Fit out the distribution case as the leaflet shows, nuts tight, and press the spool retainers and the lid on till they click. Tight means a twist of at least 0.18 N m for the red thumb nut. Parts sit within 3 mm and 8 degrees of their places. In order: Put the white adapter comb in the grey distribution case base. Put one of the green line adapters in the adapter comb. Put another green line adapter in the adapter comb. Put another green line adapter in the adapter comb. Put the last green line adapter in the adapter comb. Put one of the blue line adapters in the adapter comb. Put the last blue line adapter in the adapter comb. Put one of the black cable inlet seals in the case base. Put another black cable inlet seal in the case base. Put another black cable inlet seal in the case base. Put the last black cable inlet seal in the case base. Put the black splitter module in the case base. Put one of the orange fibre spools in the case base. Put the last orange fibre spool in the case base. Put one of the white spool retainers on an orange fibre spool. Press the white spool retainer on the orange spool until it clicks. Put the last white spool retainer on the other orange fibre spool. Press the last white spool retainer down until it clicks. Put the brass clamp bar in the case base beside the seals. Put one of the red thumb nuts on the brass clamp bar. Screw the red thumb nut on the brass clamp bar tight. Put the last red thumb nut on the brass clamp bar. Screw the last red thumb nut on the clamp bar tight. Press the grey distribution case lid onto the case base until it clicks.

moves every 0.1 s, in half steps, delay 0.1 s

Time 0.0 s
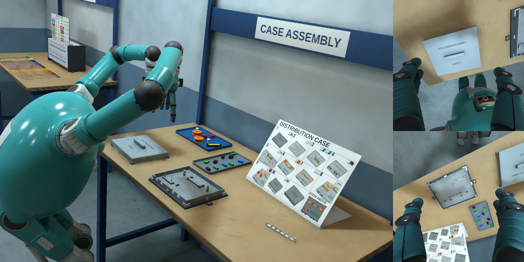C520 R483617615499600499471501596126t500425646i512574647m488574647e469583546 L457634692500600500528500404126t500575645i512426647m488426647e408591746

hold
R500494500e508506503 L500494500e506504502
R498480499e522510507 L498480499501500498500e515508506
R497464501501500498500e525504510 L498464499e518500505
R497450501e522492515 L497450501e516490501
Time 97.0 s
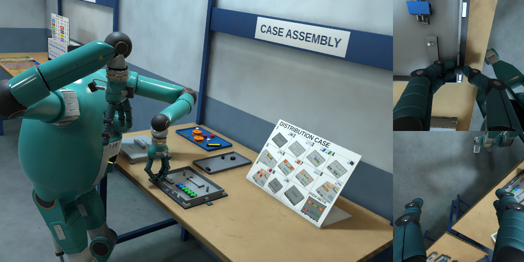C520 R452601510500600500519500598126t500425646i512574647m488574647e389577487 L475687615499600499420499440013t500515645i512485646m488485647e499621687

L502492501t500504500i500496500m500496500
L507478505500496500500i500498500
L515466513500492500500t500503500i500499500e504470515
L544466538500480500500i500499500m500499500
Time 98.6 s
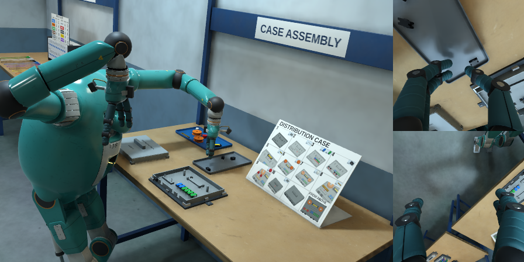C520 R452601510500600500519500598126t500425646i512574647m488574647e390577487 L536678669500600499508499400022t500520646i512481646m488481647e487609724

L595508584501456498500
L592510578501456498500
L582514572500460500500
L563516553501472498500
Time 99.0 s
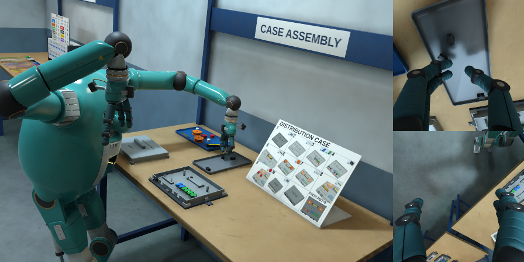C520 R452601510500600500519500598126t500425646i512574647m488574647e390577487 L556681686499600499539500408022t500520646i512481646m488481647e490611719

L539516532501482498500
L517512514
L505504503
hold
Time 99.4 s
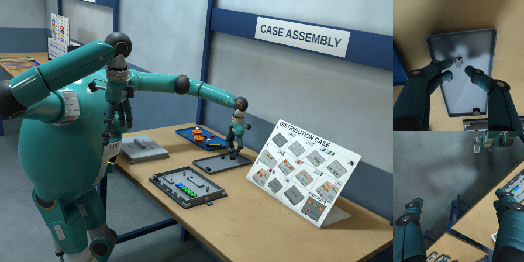C520 R452601510500600500519500598126t500425646i512574647m488574647e390577487 L561683691499600499547500412022t500520646i512481646m488481647e492613716

L501500498501500498500
hold
hold
L500506500
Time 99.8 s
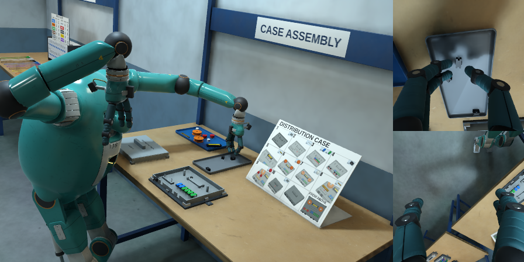C520 R452601510500600500519500598126t500425646i512574647m488574647e390577487 L561683690500600500547500412022t500520646i512481646m488481647e491613716

L500514500
L501526498500502500500
L501532498
L501528498
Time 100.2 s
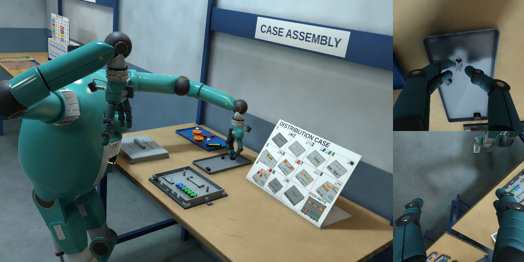C520 R452601510500600500519500598126t500425646i512574647m488574647e390577487 L562687690500600500546500411022t500520646i512481646m488481647e492615715

L500518500
L500510500
hold
hold
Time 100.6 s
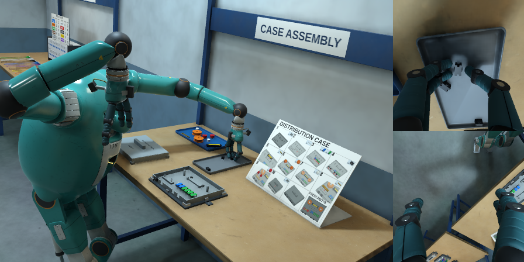C520 R452601510500600500519500598126t500425646i512574647m488574647e390577487 L562690690500600500546500411022t500520646i512481646m488482647e492617714

Lt500496500i500504500m500505500
Lt500495500i500505500
Lt500495500m500506500
Lt500495500i500505500m500506500
Lt500495500i500505500m500506500
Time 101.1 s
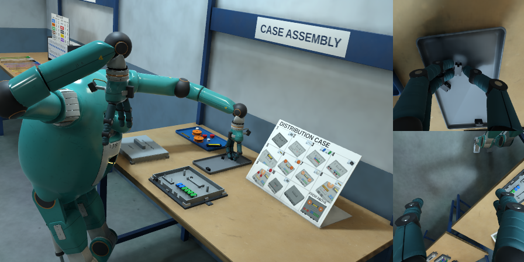C520 R452601510500600500519500598126t500425646i512574647m488574647e390577487 L562690690500600500546500411014t500516646i512485646m488486647e492617714

L500500500t500499500i500502500m500501500
Lt500496498i500502499m500503498
Lt500492496i500505497m500506497
L500498500t500489495i500507497m500508496
L495480497500502500500
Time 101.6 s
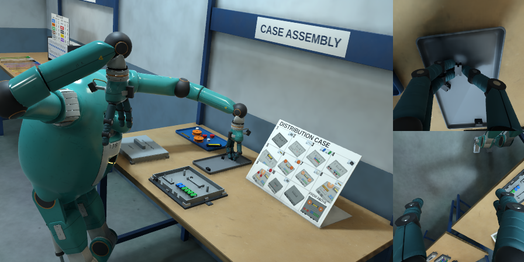C520 R452601510500600500519500598126t500425646i512574647m488574647e390577487 L562690690500600500546500411010t500514646i512486647m488488647e492617714

L489460488500506500500m500508497
L461454461500518500500
L433464431502532501500
L417472416502542501500
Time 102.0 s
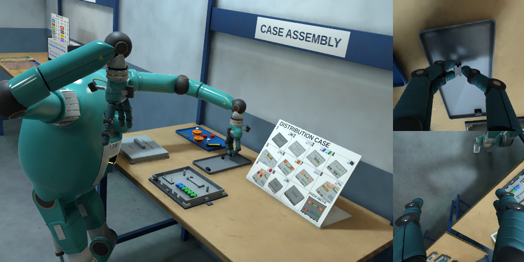C520 R452601510500600500519500598126t500425646i512574647m488574647e390577487 L556683684500600500537500407009t500514645i512487646m488488646e489612720

L410480408499546502500
L410486405499546502500
L410490405499544502500
L410494405499546502500
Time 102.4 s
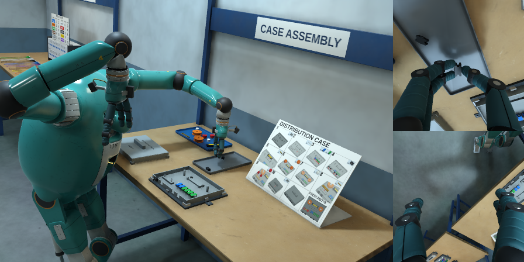C520 R452601510500600500519500598126t500425646i512574647m488574647e390577487 L537679665501600500504500400009t500514645i512487646m488488646e489609721

L409496407499546502500e517498473
L409498407499546504500
L410498405500546503500
L412500407499544502500
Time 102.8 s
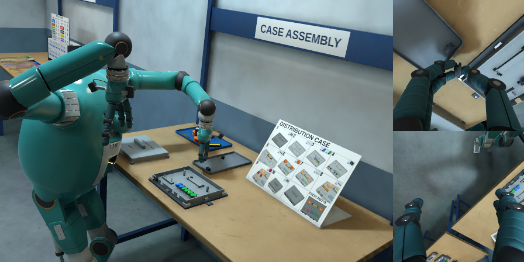C520 R452601510500600500519500598126t500425646i512574647m488574647e390577487 L517678645500600500470500405009t500514645i512487646m488488646e493610713

L412502407499544502500
L409504407499546502500
L409506407499546502500
L414510411499542502500
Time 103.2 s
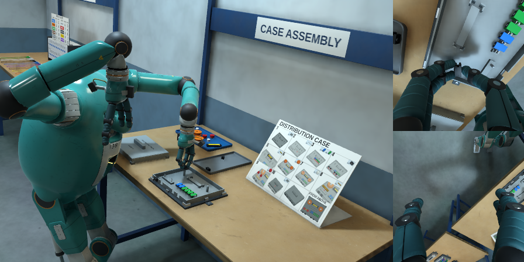C520 R452601510500600500519500598126t500425646i512574647m488574647e390577487 L497678624500600500440500420009t500514645i512487646m488488646e498614697

L421514418499540502500
L442516440500530500500
L465518463500518500500
L484512484499508502500
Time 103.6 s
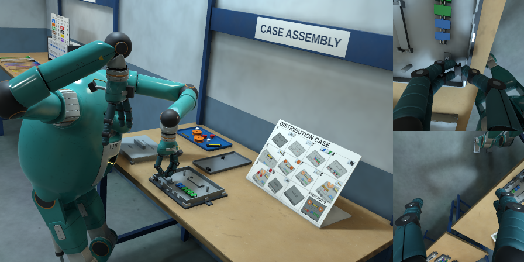C520 R452601510500600500519500598126t500425646i512574647m488574647e390577487 L482681609500600501422500438009t500514645i512487646m488488646e500617681

L493504495
L500500500
hold
hold
hold
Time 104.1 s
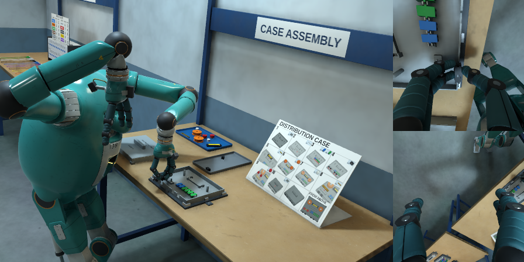C520 R452601510500600500519500598126t500425646i512574647m488574647e390577487 L481682608499600500420499440009t500514645i512487646m488488646e500618681

hold
L500502500498504499500
L500502500497508498500
L500502500497510498500
L498504499497512498500
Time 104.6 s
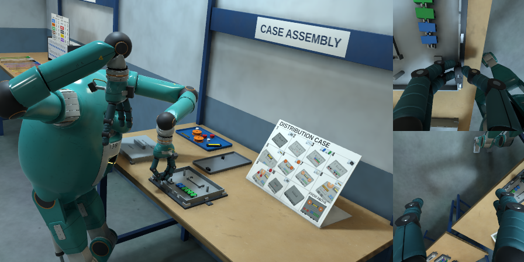C520 R452601510500600500519500598126t500425646i512574647m488574647e390577487 L481683608500600498418499443009t500514645i512487646m488488646e500618681

L498512499e499500502
L500520500e499504502
L500522500
L500520500
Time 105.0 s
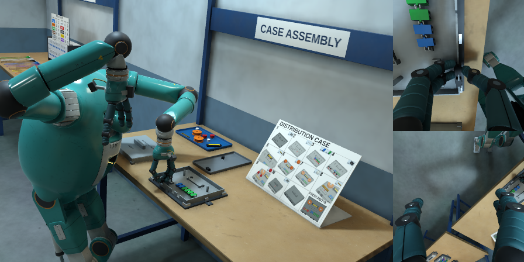C520 R452601510500600500519500598126t500425646i512574647m488574647e390577487 L480686608500600497416499446009t500514645i512487646m488488646e500619682

L500510500i500508497m500507498
hold
hold
Lt500493497i500506498m500506498
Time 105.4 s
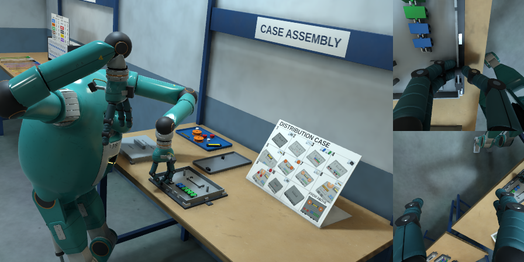C520 R452601510500600500519500598126t500425646i512574647m488574647e390577487 L480687608501600497416499446009t500514645i512487646m488488647e499620682

L500500500t500498499i500502499m500502499
Lt500501500i500499500m500499500
L500498500t500502500i500498500m500498500
L500496500t500503500i500496500m500496500
L502490501t500504500i500496500m500496500
L507476507500502500500m500495500
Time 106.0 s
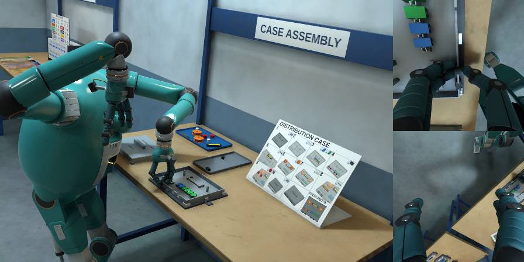C520 R452601510500600500519500598126t500425646i512574647m488574647e390577487 L480687608500600497416499446014t500516645i512485646m488486647e499620682

L516464519500506500500
L541466550500516500500t500501500
L568474581502524501500t500501500
L581484600502528501500
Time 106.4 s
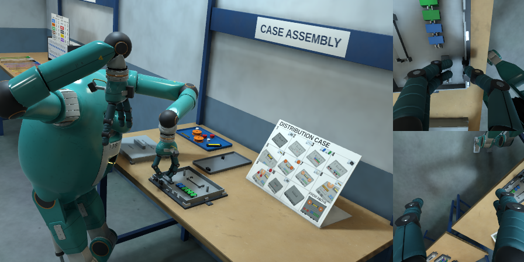C520 R452601510500600500519500598126t500425646i512574647m488574647e390577487 L487680616501600497411499454021t500519645i512482646m488481647e499613694

L586490604502530501500
L588494605502532501500
L586496604501532498500
L585498606501532498500
